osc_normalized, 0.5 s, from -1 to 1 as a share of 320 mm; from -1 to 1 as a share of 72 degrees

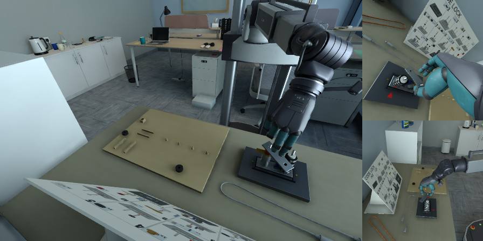R 730 163 126, -8 -7 -99, 97 -23 -6, 37, tips 15 21 122, 24 73 123, 6 71 123, -9 31 78, -18 32 70. Base. Camera 1119 88 443, -70 -40 -59, -46 89 -6

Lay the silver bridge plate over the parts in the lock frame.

[0.011, 0.000, -0.001, -0.023, 0.032, -0.074, 0.31, 0.000, 0.019, -0.001, 0.000, -0.012, 0.000, 0.002, 0.001, -0.001, 0.001, 0.002, 0.002, -0.001, 0.000, 0.002, 0.000, 0.000, 0.000]
